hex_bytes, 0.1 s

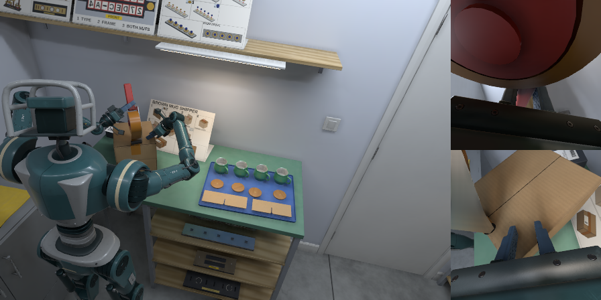R -318 883 1284, -71 68 19, 25 -1 97, 30. L -396 696 1282, 70 -43 57, -40 43 81, 23. Base. Camera 1104, 6 59 81, 100 -10 0

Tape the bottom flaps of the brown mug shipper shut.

800800800800800800B947B78F38217B5800780FFF800800800
